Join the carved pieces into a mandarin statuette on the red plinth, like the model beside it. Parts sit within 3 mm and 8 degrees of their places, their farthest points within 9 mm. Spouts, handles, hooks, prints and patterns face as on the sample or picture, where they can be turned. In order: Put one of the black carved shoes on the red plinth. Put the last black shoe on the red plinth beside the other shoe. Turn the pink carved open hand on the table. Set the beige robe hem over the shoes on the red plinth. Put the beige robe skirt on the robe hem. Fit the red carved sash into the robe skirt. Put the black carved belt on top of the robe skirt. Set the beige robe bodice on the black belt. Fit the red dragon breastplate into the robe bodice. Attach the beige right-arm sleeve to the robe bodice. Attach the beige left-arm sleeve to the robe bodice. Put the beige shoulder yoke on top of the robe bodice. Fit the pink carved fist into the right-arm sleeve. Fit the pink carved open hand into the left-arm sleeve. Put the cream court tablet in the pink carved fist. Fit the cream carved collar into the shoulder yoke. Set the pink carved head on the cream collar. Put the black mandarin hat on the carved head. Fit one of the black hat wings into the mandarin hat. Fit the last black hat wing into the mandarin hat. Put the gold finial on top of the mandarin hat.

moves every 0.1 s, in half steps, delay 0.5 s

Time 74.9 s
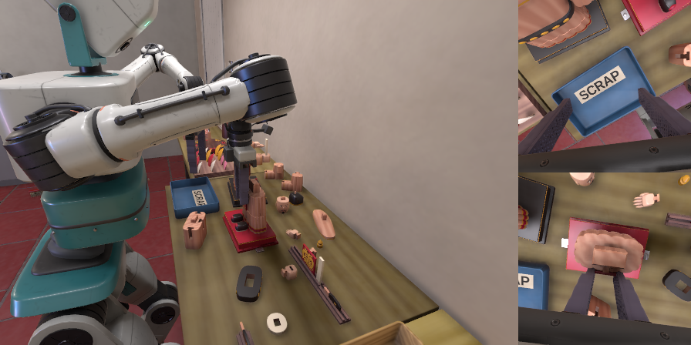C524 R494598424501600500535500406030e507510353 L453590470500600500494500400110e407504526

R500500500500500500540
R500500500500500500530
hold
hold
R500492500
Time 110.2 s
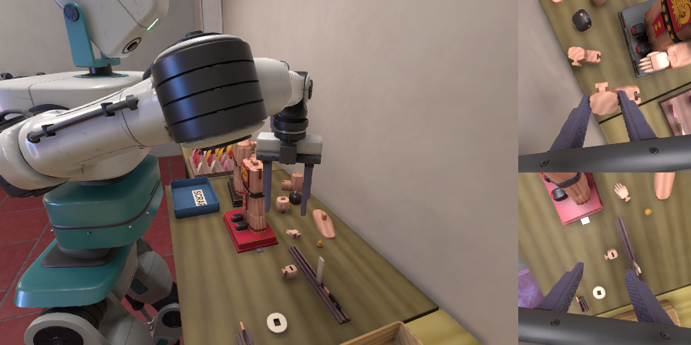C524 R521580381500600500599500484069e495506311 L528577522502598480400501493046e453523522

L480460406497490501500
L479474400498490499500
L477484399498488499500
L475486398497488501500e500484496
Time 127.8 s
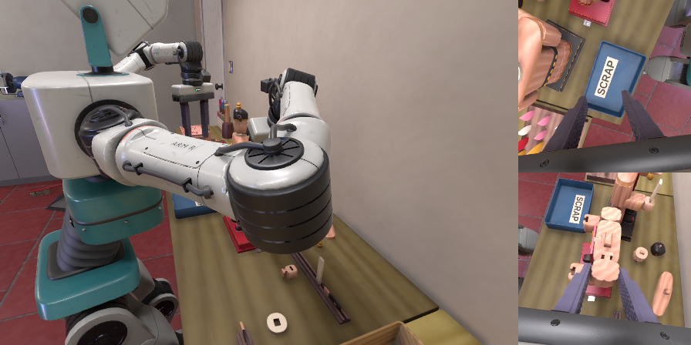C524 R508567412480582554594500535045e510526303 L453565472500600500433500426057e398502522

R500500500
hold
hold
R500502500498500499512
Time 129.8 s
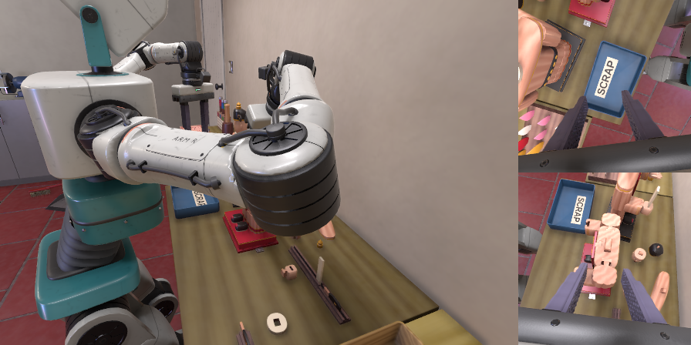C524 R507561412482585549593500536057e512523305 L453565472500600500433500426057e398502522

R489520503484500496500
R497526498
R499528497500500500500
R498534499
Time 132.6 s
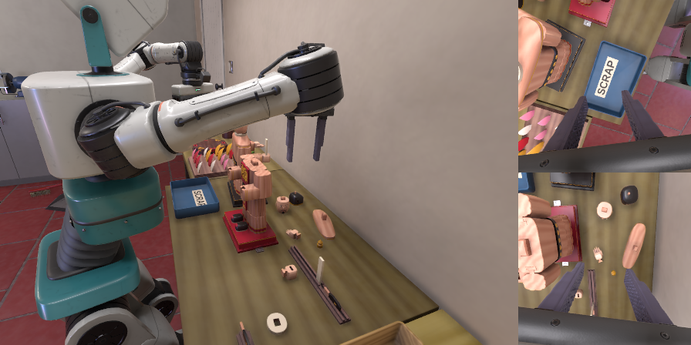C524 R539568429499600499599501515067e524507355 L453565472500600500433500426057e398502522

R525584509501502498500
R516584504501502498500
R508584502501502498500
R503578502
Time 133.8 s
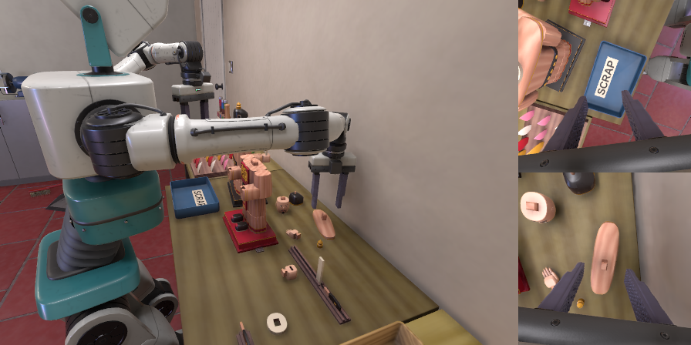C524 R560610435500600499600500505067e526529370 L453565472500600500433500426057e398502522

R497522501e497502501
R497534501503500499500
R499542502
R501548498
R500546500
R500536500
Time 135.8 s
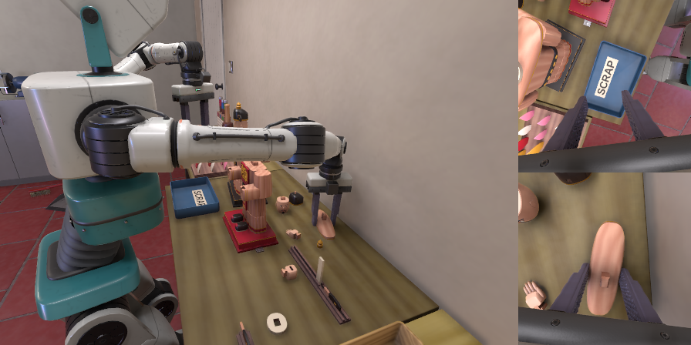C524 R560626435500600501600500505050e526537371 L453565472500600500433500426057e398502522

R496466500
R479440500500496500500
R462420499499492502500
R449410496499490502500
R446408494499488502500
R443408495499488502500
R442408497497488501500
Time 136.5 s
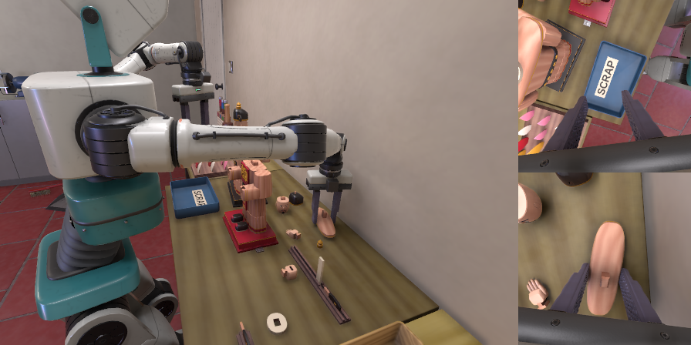C524 R559622435501600501600499505050e526535370 L453565472500600500433500426057e398502522

R443410495497488501500
R442410497499488502500e491448488
R438414495499488502500
R433418492499490502500
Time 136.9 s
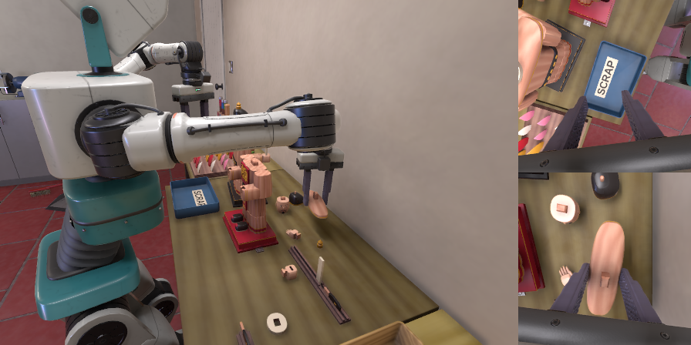C524 R549604435501600501599499513050e527524363 L453565472500600500433500426057e398502522

R428422489499490502500
R425426487499490502500
R419434484499490502500
R417444480499492502500
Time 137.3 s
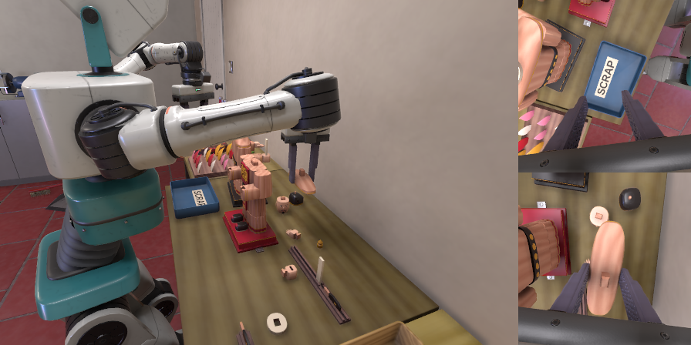C524 R537584434501600500598499522050e526514359 L453565472500600500433500426057e398502522

R421468481499494502500
R434496483499494502500
R459518491
R485528498e503504499
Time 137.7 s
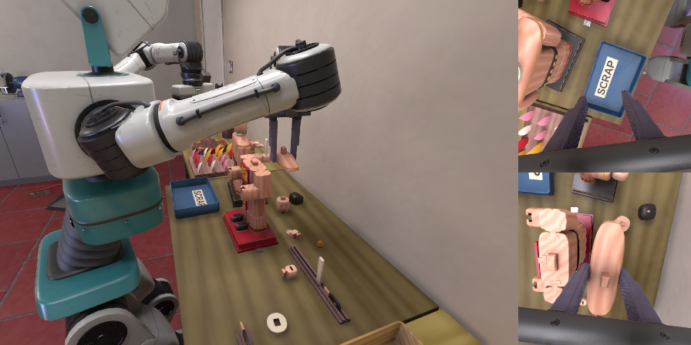C524 R521567432501600500596500529050e524505357 L453565472500600500433500426057e398502522

R497522501
hold
hold
hold
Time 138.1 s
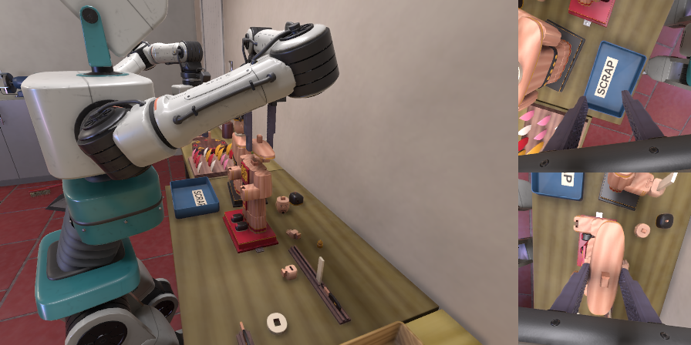C524 R505559428501600499594500535050e522500355 L453565472500600500433500426057e398502522

R502504501501500498500
R503508499503500499500
R501508498
R501508498503500499500
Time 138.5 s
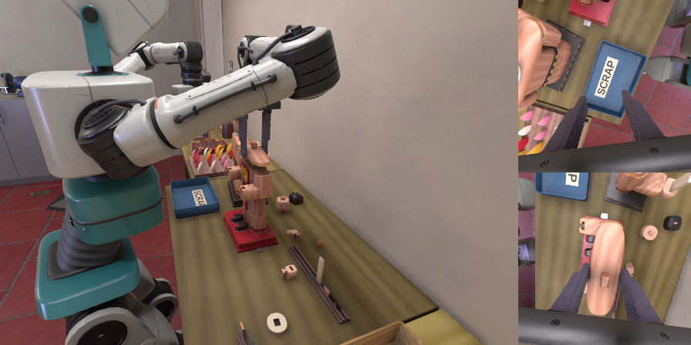C524 R502563427500600499594501535050e522501355 L453565472500600500433500426057e398502522

R500508500
R500508500
R500510500
R500512500
R500516500
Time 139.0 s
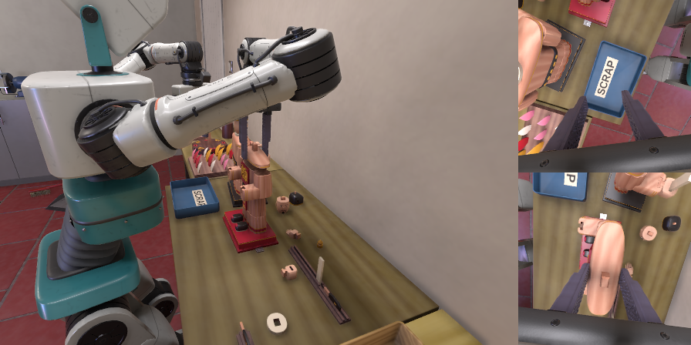C524 R503565427500600501594500535050e522502354 L453565472500600500433500426057e398502522

R500522500
R501528498
R501528498
R501512498
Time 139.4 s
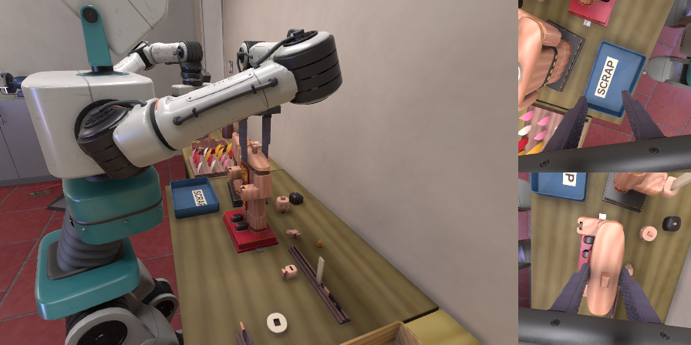C524 R503567427501600501594499535050e523502354 L453565472500600500433500426057e398502522

R501502498
R501500498
hold
hold
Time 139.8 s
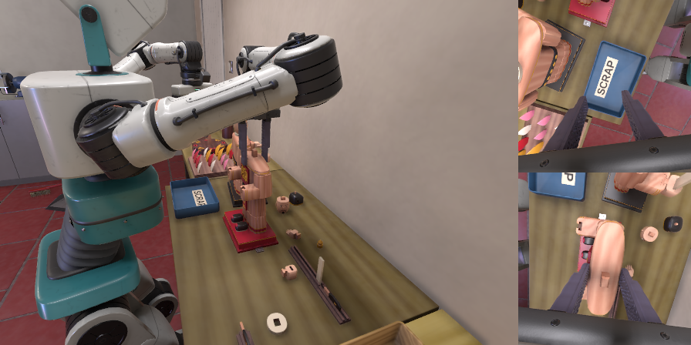C524 R503569427501600502594499535050e523504354 L453565472500600500433500426057e398502522

hold
R500500500499500502510
R500500500499500502509
hold
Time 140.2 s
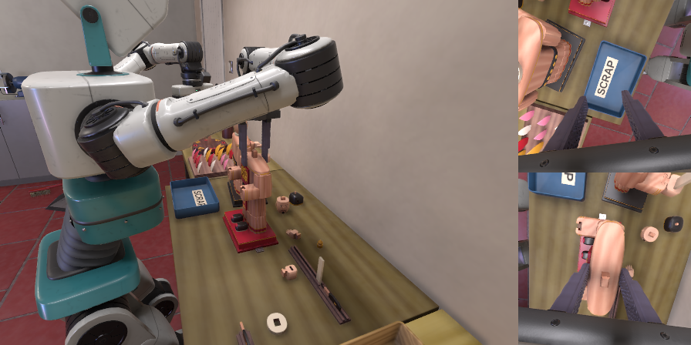C524 R503569427501600502594499535050e523504354 L453565472500600500433500426057e398502522

hold
hold
hold
R500498500
R500486500
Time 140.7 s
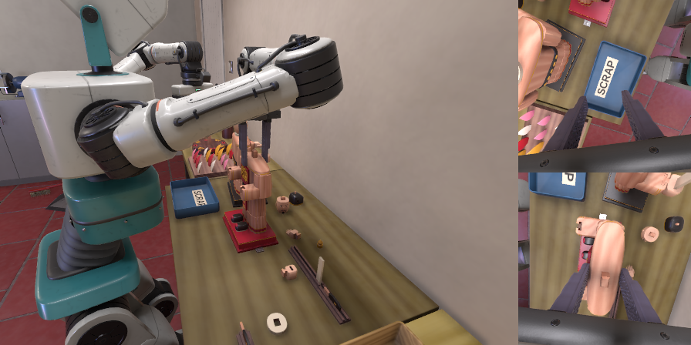C524 R503569427500600502594499535050e523504354 L453565472500600500433500426057e398502522

R500468500 L501500498
R500450500 L511498493498506496500
R502440497500498500500 L524494482494512494500
R507444479500492500500 L546490464488522489500
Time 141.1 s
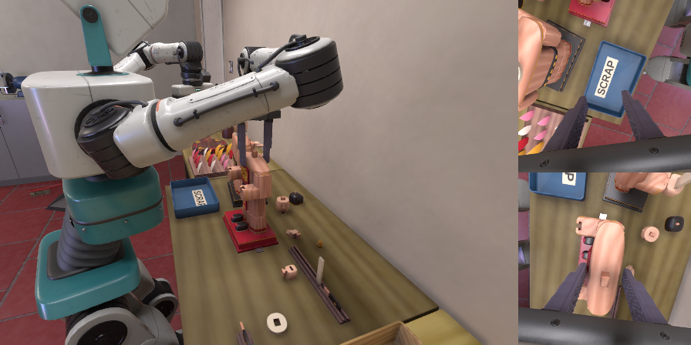C524 R503569427500600501594500535059e523504354 L453565472500600500433500426057e398502522

R519460458502484501500e496492454 L567484446483530486500
R529496436502474501500e501514429 L579480434479536484500
R536530421502468501500 L583480430475540483500
R535550419501462503500 L583480430474542485500
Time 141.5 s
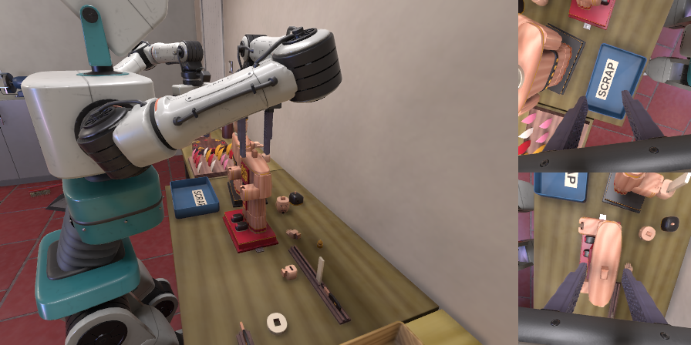C524 R503561427500600501594500535059e523502354 L455565471502600499431500428057e398502522

R535556423502456504500 L582478429473542487500e562522480
R533564429502450504500 L580478428470540488500
R531572433501446505500 L580476428469540489500
R531580442503440506500 L579478430470540492500
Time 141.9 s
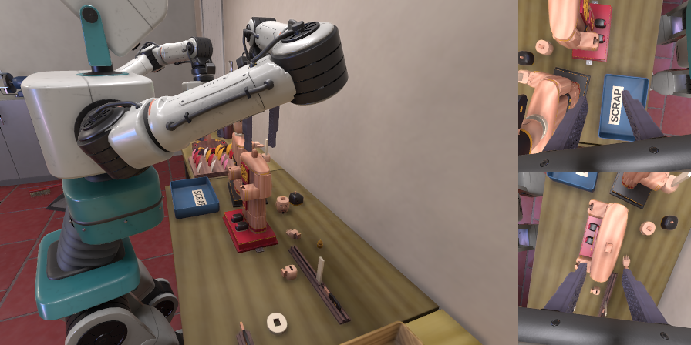C524 R507556416499600503587499549059e522501344 L469561459510598484416500446057e407504520

R529584450503436506500 L577478429471540495500
R524584454502434508500e486534464 L574476431471540498500
R524582458501434507500e491528476 L572478435470538499500
R522578462501438507500e495526485 L564490444474534501500
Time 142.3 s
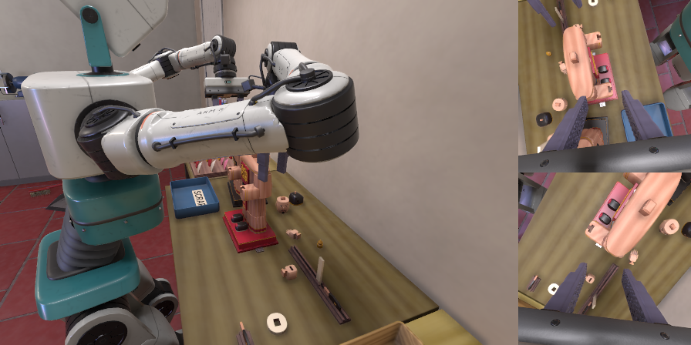C524 R515569400495600504566500576059e521513325 L487556443510591460403499475057e421509516

R520574465501442507500e497520494 L554502455478528502500
R521572468500446504500 L538514466486520501500
R521572468500448504500 L522524482491510500500
R515566474500456504500 L509524496
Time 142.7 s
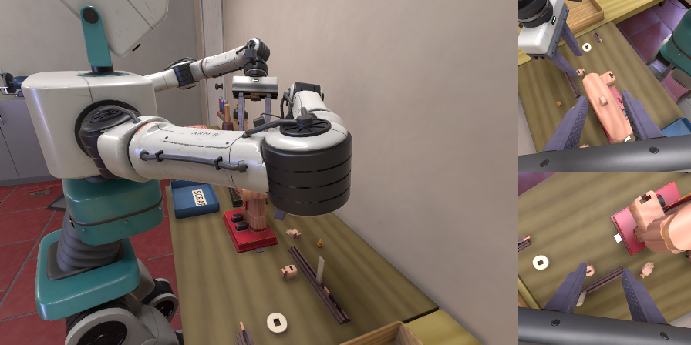C524 R521588389487599503523500597059e518524314 L504551428495580440400499506057e440517503

R509550484499474502500 L503516502
R504530493498490499500
R501512498
R500502500500500500500
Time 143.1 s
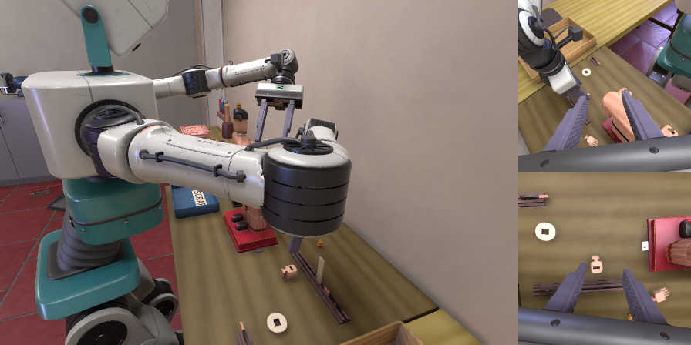C524 R525604381482598496481500598059e517529312 L514552418481570431403499526057e454521481

hold
hold
R499510502
R498522503
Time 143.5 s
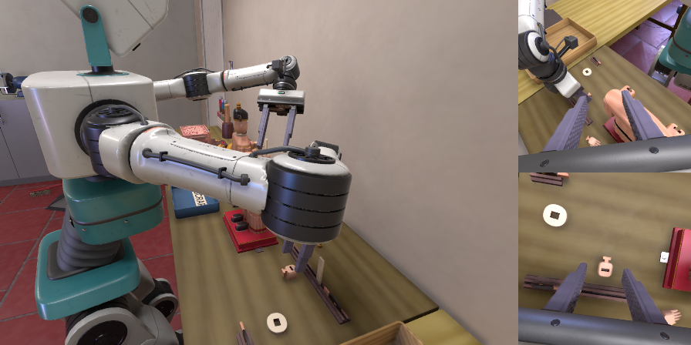C524 R527614378482598492464501593059e518532313 L514555418482570431403500526057e455523480

R499534502503500499500
R500540500
R500536500
R502526501
R500514500
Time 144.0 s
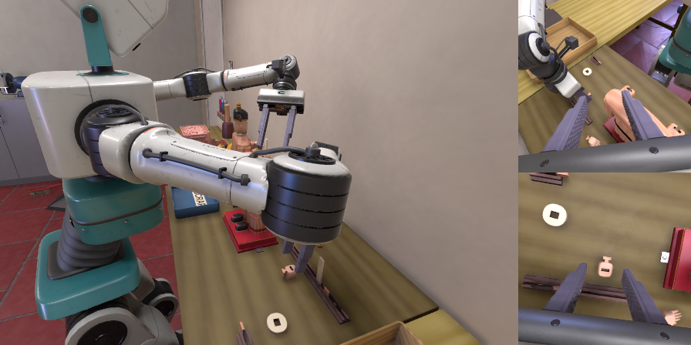C524 R527615378481598492464501593059e518532313 L514555418482570431403500526057e455523480

hold
hold
hold
R500498500500500500460
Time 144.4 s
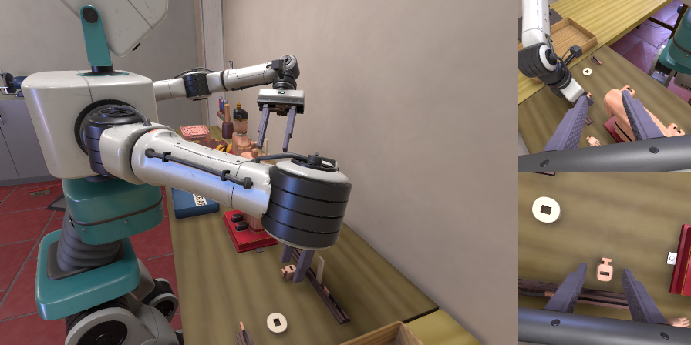C524 R527622378482598493464500593059e518535314 L514555418482570431403500526057e455523480

R500498500500500500460
R500500500500500500460
hold
R500500500500500500460
R500500500500500500471
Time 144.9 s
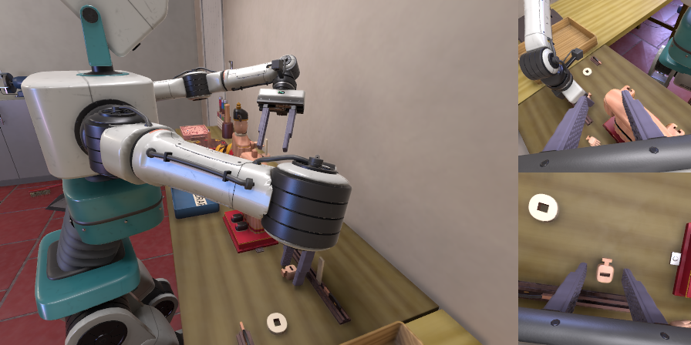C524 R527624378482598493464500593059e518535314 L514555418482570431403500526057e455523480

L500502500
L500510500
R500498500 L500518500
R500484500 L500524500
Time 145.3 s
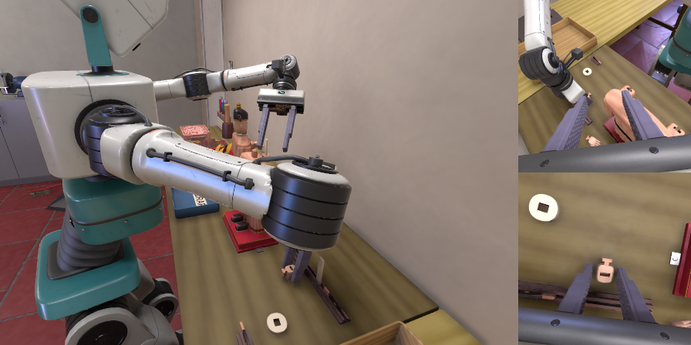C524 R527624378482598493464500593029e518535314 L514555418482570431403500526057e455523480

R499462502500502500500 L500528500
R496432502500504500500 L500528500
R490410501499506502500e494470487 L500524500e497508505
R468404505499518502500 L498520499e501506503
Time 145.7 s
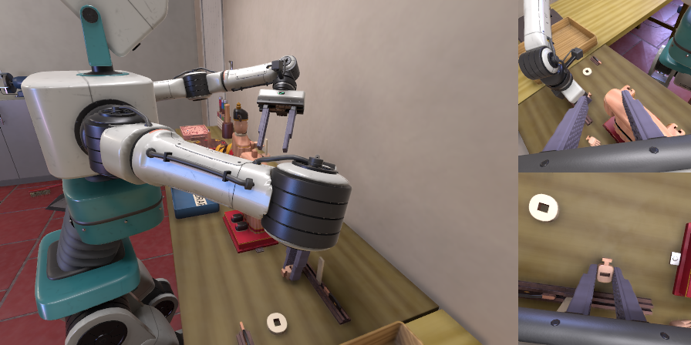C524 R527624378482598493464500593026e518535314 L514556418482570431403500526057e455524480

R442414509499534502500 L500520500e502510501
R420436512497548501500 L502520501
R407454518499558502500
R406468524499566502500
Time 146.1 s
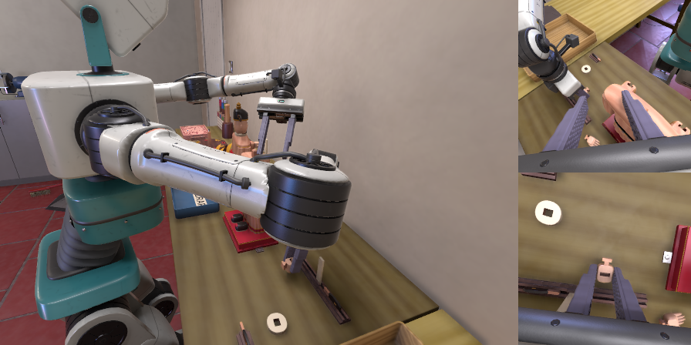C524 R526616379482598494466500594026e517533312 L514562418482570431403500526057e454527482

R414474529501570503500 L502520504504502498500
R426476536501572503500
R440474544501574503500
R452474548502574501500e517478530
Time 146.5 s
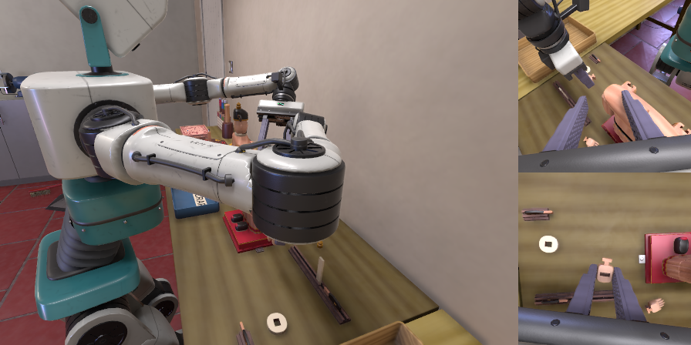C524 R515597380482598498489500599026e515528308 L514562417481569430403500526057e455528481

R462474550502574501500e520474537
R470474552502574501500e523468548
R477474556501572503500
R482476556501572503500
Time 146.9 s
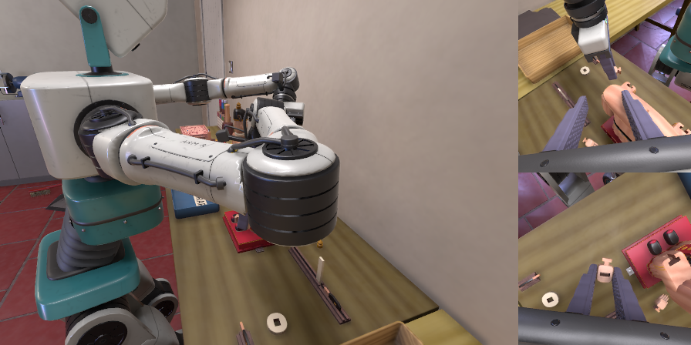C524 R496591386483598507539500592026e514527307 L514563417480568430404499526057e455528481

R484476556502574501500
R487474555502574501500
R489472556502574501500e504444585
R489474556500574500500
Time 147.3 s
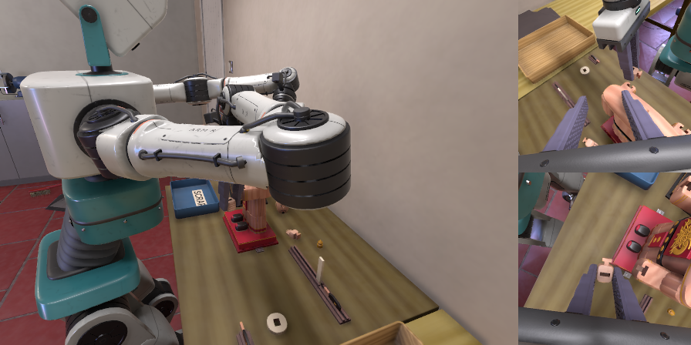C524 R487585397490598515582499558026e519521316 L514563417480568430404499526057e455528481

R488474553500574500500
R486474552502574501500
R486474552503574499500
R486476552501574498500e467446582
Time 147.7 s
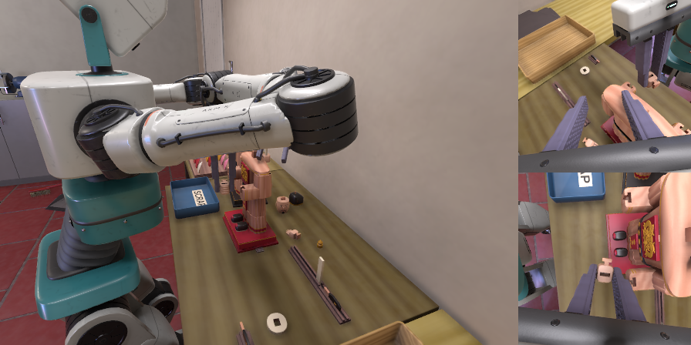C524 R483579409499598519600500507026e523512332 L514563417480568430404499526057e455528481

R486480552500572500500e461450577
R487496548502568501500
R488516541502560501500
R494530527502538501500
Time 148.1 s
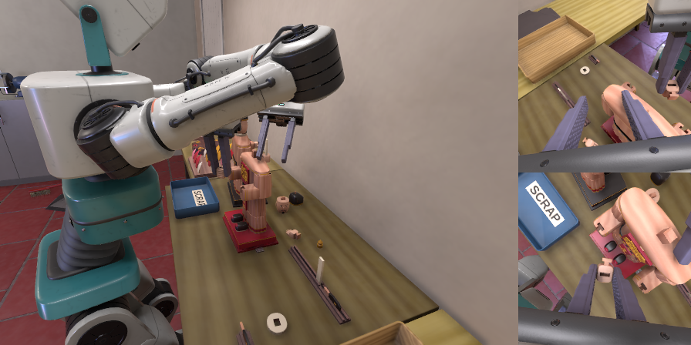C524 R480573421509598517588499453026e522500352 L514563417480568430404499526057e455528481

R499534511502516501500
R501522503
R502508501500500500500
hold
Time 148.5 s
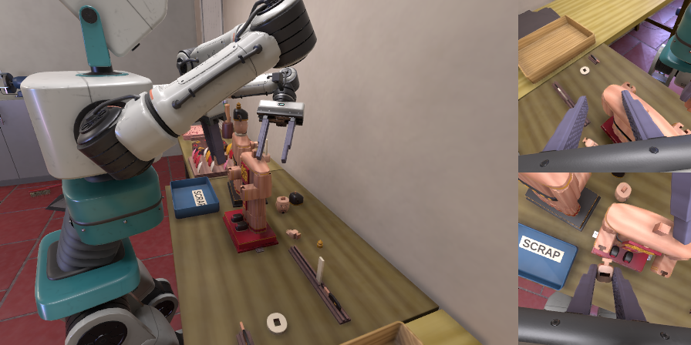C524 R477570432517598509551499414026e514490370 L514563417480568430404499526057e455528481

hold
hold
hold
hold
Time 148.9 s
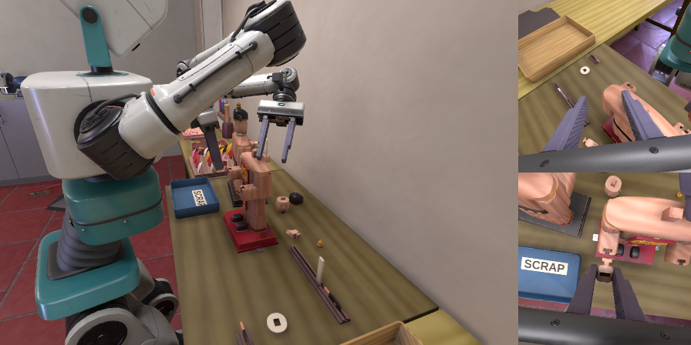C524 R476576435519598507535500406026e512490376 L514563417480568430404499526057e455528481

R504500500
hold
R502502501
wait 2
R508504502
R513508505
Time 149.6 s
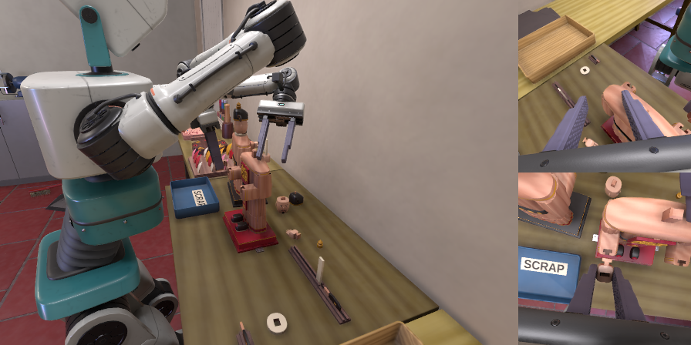C524 R476576435519598507535500406026e512490376 L514563417480568430404499526057e455528481

R517510507
R515510506502502501500
R510510503
R503510502
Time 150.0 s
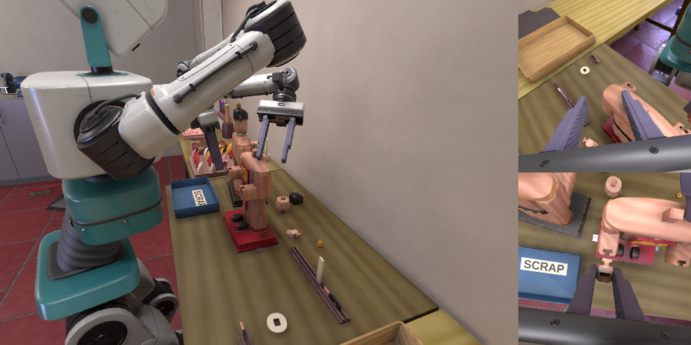C524 R476576435519598507535499406026e512490377 L514563417480568430404499526057e455528481

R502512501
R502516501
R502522501
R500530500
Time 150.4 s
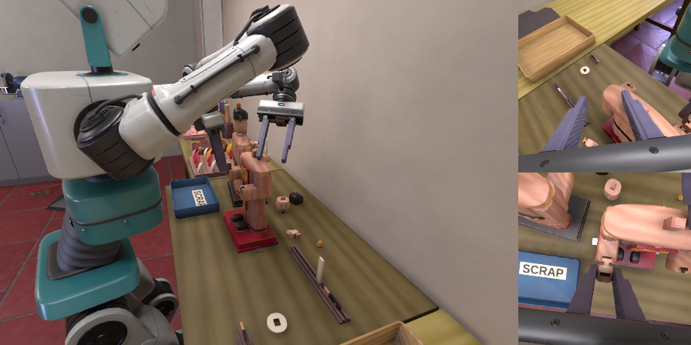C524 R479578436518598507535500406026e513492376 L514563417480568430404499526057e455528481

R500532500
R500530500
R500512500
R500498500
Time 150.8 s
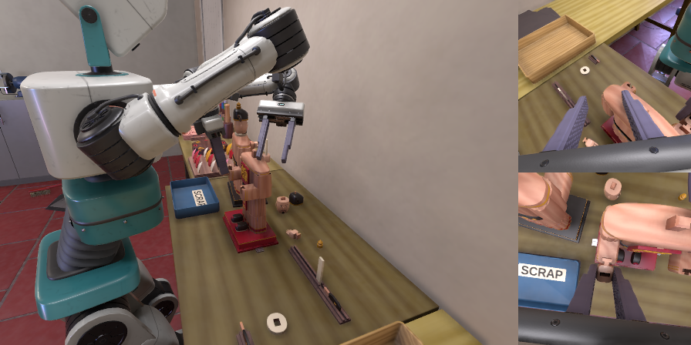C524 R479580436519598507534500406026e514493376 L514563417480568430404499526057e455528481

R500496500
hold
hold
R499498502500500500510
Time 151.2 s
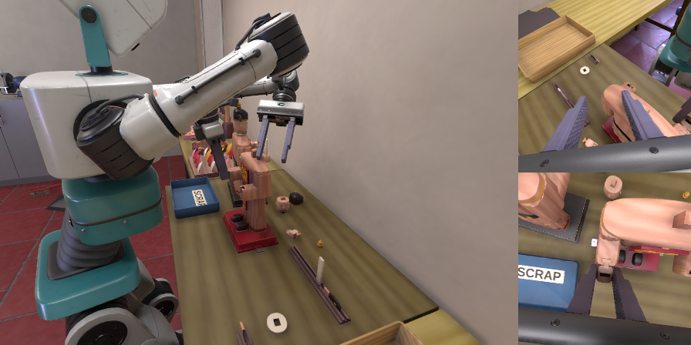C524 R479584436520598508534500406026e514495378 L514562417480568430404499526057e455528481

hold
hold
hold
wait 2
L504512505
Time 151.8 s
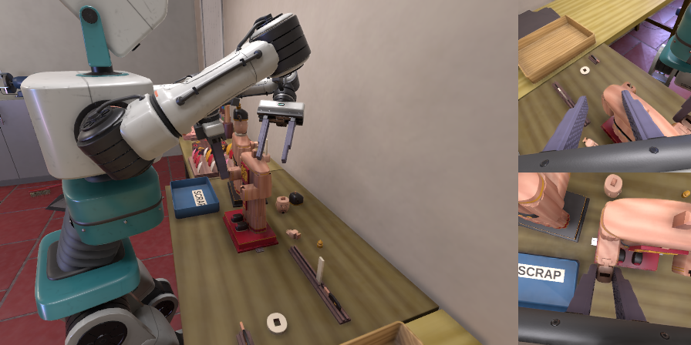C524 R479583436518598507535500406026e514495377 L514563417480568430404499526057e455528481

L503502506
R502492501 L503486506
R502476501 L502470504
R500452500 L494462522505500496500
